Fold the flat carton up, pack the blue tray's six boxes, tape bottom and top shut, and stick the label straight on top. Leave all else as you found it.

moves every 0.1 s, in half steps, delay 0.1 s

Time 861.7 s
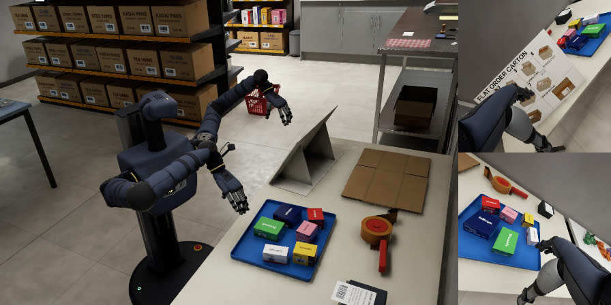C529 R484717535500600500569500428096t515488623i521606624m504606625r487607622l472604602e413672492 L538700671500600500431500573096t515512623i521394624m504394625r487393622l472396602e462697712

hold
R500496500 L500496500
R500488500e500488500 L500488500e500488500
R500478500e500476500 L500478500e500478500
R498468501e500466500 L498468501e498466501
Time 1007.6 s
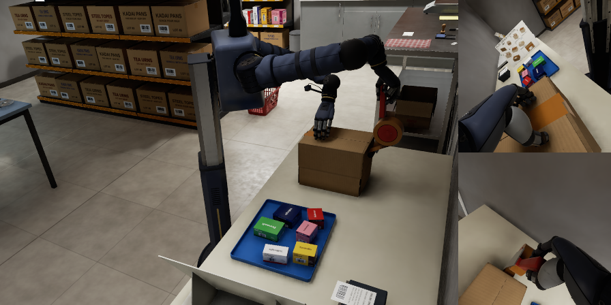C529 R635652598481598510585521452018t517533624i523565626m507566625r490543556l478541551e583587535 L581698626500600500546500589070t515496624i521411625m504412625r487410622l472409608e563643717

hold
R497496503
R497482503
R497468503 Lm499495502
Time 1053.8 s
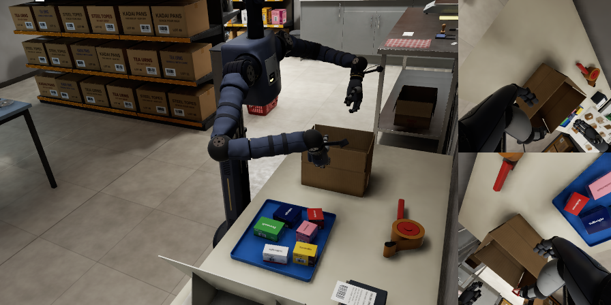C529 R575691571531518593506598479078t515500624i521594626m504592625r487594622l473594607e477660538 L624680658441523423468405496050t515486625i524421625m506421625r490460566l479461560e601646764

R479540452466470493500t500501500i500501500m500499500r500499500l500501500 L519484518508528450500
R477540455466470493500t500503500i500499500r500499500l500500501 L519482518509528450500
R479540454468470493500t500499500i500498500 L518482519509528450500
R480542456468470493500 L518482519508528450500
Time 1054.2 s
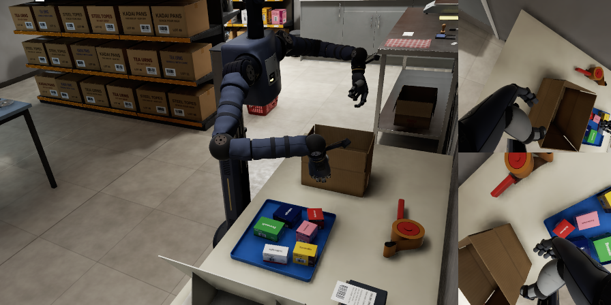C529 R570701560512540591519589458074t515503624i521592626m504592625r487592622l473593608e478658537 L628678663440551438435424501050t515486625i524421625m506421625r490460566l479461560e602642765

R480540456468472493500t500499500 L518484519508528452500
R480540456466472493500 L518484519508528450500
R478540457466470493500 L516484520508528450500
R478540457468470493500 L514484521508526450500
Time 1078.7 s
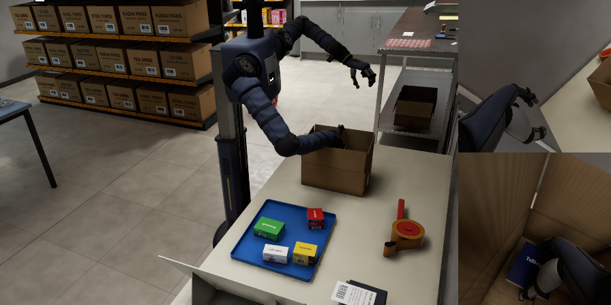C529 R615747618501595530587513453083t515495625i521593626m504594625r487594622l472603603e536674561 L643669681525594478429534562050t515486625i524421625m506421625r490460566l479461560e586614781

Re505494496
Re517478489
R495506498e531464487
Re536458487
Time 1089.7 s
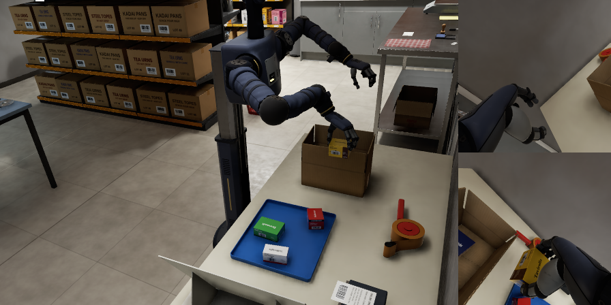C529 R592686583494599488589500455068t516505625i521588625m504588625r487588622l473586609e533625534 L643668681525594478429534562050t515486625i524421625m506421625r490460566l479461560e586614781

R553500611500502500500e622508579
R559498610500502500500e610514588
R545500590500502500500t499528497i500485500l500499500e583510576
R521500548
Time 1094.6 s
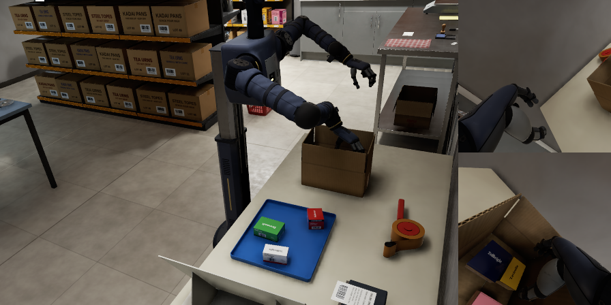C529 R606710604494599488589500455084t516497624i521596625m504596625r487597622l472597606e553639551 L643669681525594478429534562050t515486625i524421625m506421625r490460566l479461560e586614781

R492382513500502500500e507442491
R487390505500506500500e503444490
R464440471500516500500e477472472
R441498432502526499500e448498455
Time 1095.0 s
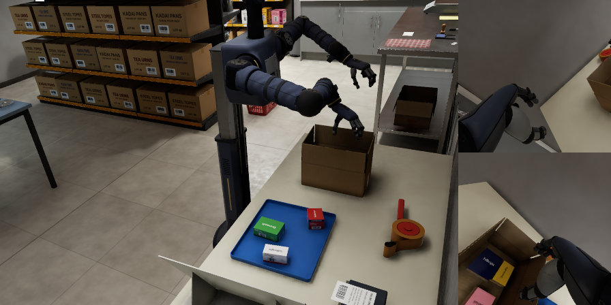C529 R602689603494599488587499450084t516497624i521596625m504596625r487597622l472597606e552628547 L643669681525594478429534562050t515486625i524421625m506421625r490460566l479461560e586614781

R427532410501532497500
R425540406501534497500
R429542409501534497500
R436542411501532497500e412512455
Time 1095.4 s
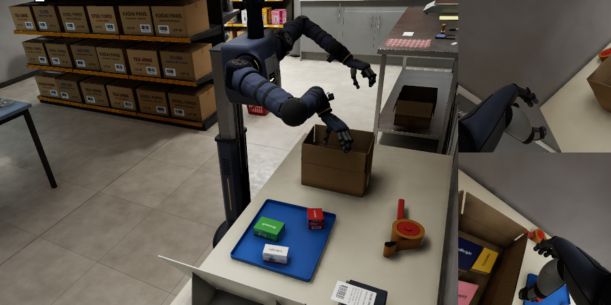C529 R586697584494599491572498430084t516497624i521596625m504596625r487597622l472597606e535633535 L643668681525594478429534562050t515486625i524421625m506421625r490460566l479461560e586614781

R438542410501532497500e410506462
R439540407501534497500e407504468
R432540406501534497500e401502472
R424540406501532497500e397500480
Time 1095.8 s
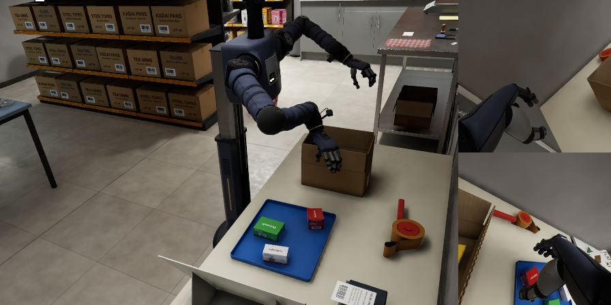C529 R573706564494600494552498415084t516497624i521596625m504596625r487597622l472597606e514633528 L643668681525594478429534562050t515486625i524421625m506421625r490460566l479461560e586614781

R419540412501532496500e397498486
R419540417501534496500e404494492
R421540416501534497500e413492500
R426538412499532498500e420486501
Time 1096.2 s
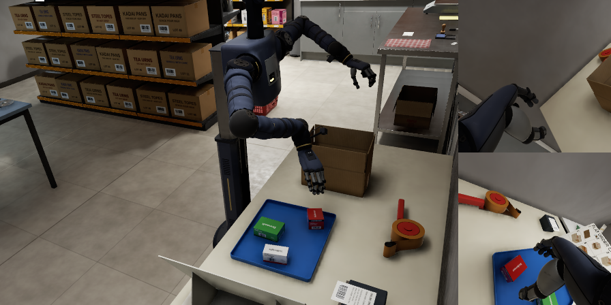C529 R558714547495600496532498405084t516497624i521596625m504596625r487597622l472597606e498633526 L643668681525594478429534562050t515486625i524421625m506421625r490460566l479461560e586614781

R427540410499532498500e429484504
R427540410501534497500
R427540411501534497500
R427538411501532496500
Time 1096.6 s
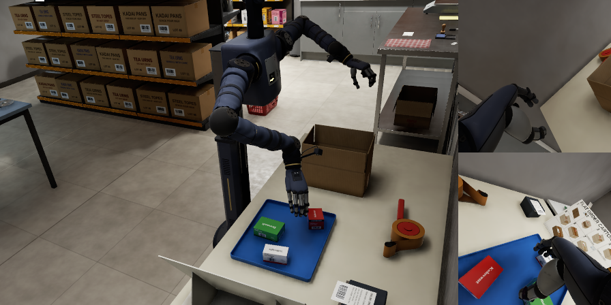C529 R540724525496600498505499400084t516497624i521596625m504596625r487597622l472597606e479629527 L643668681525594478429534562050t515486625i524421625m506421625r490460566l479461560e586614781

R427538411501532496500
R427540411501534497500
R429540411501534497500
R433536414499532498500
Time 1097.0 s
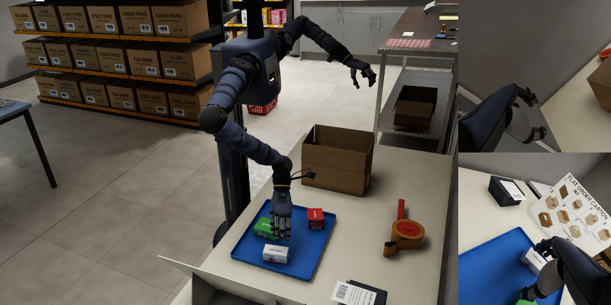C529 R524732506499600500480500402084t516497624i521596625m504596625r487597622l472597606e472628529 L643668681525594478429534562050t515486625i524421625m506421625r490460566l479461560e586614781

R454522444499520498500
R484508480
hold
hold
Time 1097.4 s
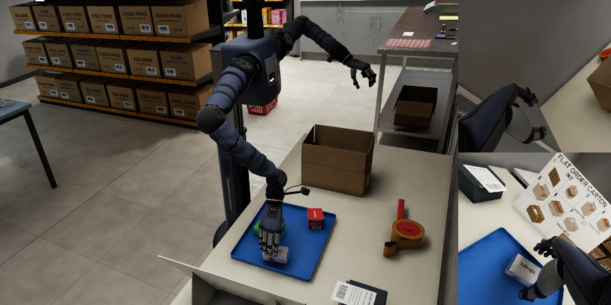C529 R519736498500600500471500404084t516497624i521596625m504596625r487597622l472597606e472628529 L643668681525594478429534562050t515486625i524421625m506421625r490460566l479461560e586614781

R501498502
hold
R499504498t499508500i500493500m500493500r500493500l500494503
R500516500t499504500i500499500m500499500r500494500l500495502
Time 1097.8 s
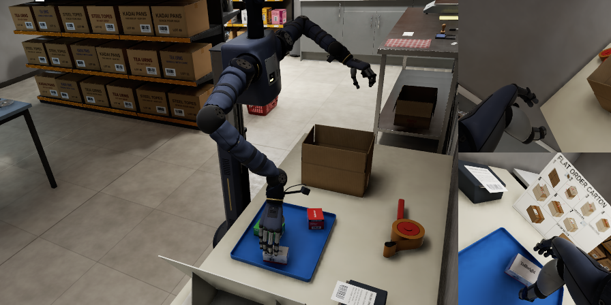C529 R519736498500600500471500404080t515499624i521594626m504594625r487595622l472595607e472628529 L643668681525594478429534562050t515486625i524421625m506421625r490460566l479461560e586614781

R501524502t500510501i499495501m500498500r500495500l500496502
R501526502t500504500i500496500m500495500r500496500l500497501
R500526500i500494500m500495500r500495500l500495501e519506495
R500526500t500501499i500498499m500495499
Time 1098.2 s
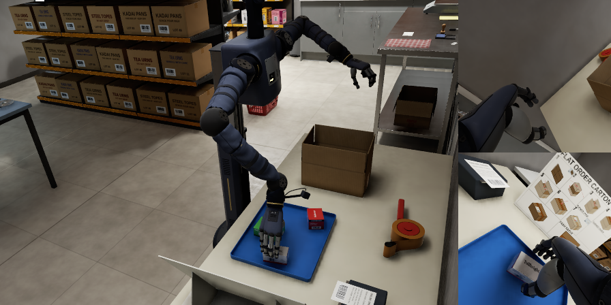C529 R519741499500600500472500404067t515507625i521588626m504589626r487588622l473587610e475631528 L643669681525594478429534562050t515486625i524421625m506421625r490460566l479461560e586614781

R502524499t500502500i500497500m500496500
R498526501t500506500m500498500
R500520500t501517499i500491500m500495500
R500510500t500502500i500499500m500499500
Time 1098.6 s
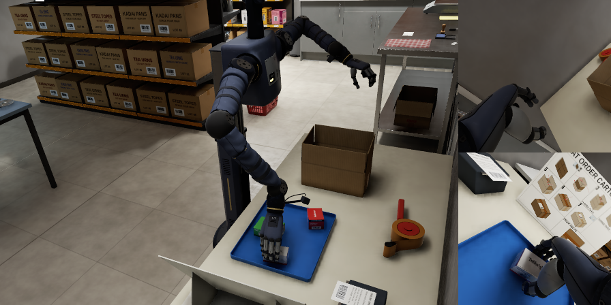C529 R519746499500600500472500404054t515514624i521584626m504585625r487586622l473584611e479633528 L643668681525594478429534562050t515486625i524421625m506421625r490460566l479461560e586614781

Rt500494500
hold
Rm500501500
hold
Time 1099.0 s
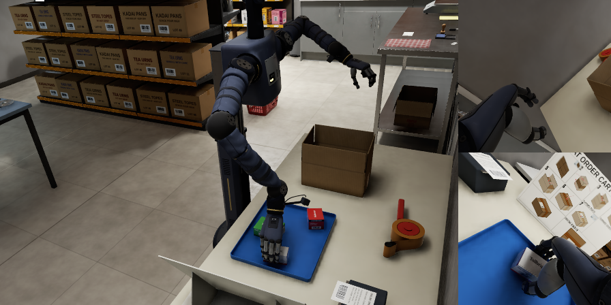C529 R519747499500600500472500404061t515509624i521585626m504585625r487586622l473584611e479634528 L643668681525594478429534562050t515486625i524421625m506421625r490460566l479461560e586614781

hold
R499498498
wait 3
Rt500505500i500496500m500495500r500495500l499502498
hold
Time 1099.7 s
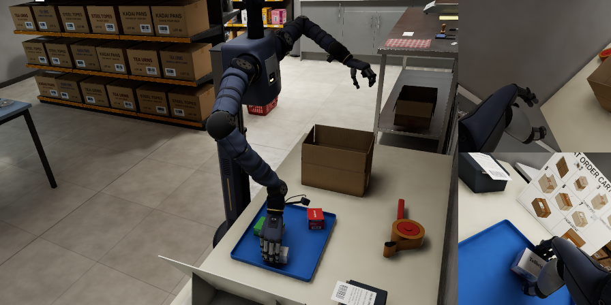C529 R519746498500600500472500404061t515509624i521585626m504585625r487586622l473584611e479633528 L643668681525594478429534562050t515486625i524421625m506421625r490460566l479461560e586614781

Rt500505500i500496500m500495500r500495500
Rt500504500i500495500m500495500r500495500l500496500
Rt500504500i500495500m500495500r500495500l500494500
Rt500504500i500495500m500495500r500495500l500494500
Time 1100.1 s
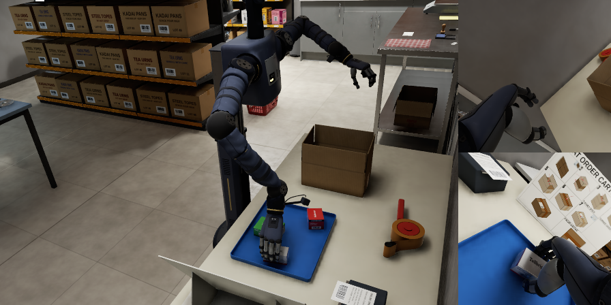C529 R519746498500600500472500404048t515515624i521578626m504577625r487578622l472583609e479633528 L643668681525594478429534562050t515486625i524421625m506421625r490460566l479461560e586614781

Rt500504500i500494500m500495500r500495500l500495500
Rt499500500i500494500m500498500r500495500l500494500
Rt500504499i500497499r500494500l500493500
Rt501515497i500494498m500497499r500496500
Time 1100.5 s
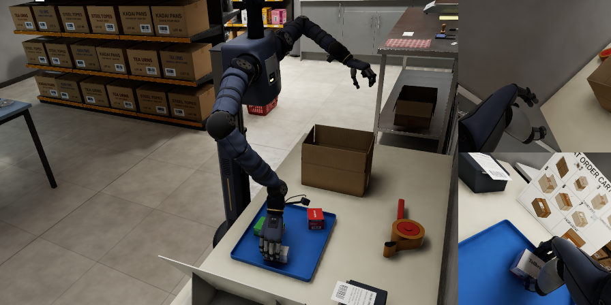C529 R519746498500600500472500404043t515516625i521573626m504574625r487573622l472574609e479633528 L643668681525594478429534562050t515486625i524421625m506421625r490460566l479461560e586614781

Rt502526494i500490497m500494498r500497499
Rt502528493i499487497m500494498r501496499
Rt501528493i499485497m500493498l500499500
Rt500527493m500492498l501498500
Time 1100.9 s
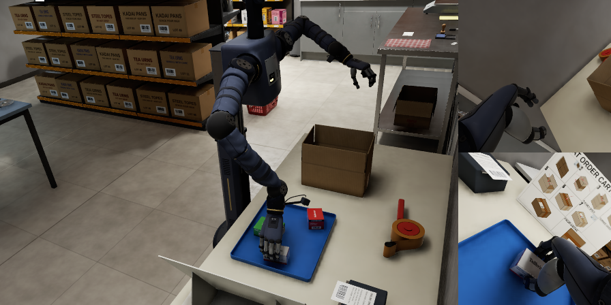C529 R519746498500600500472500404039t517519624i521574625m504573625r487572622l472571609e479633528 L643668681525594478429534562050t515486625i524421625m506421625r490460566l479461560e586614781

Ri500484497
hold
hold
R500460500
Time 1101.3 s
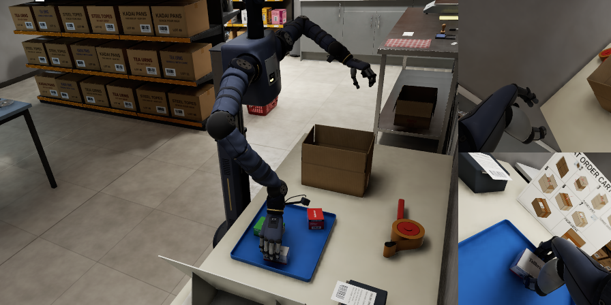C529 R519747498500600500472500404039t517519624i521573625m504572625r488571622l473570609e479633528 L643668681525594478429534562050t515486625i524421625m506421625r490460566l479461560e586614781

R501416502
R502390506500496500500
R504384511500492500500
R509380512500490500500
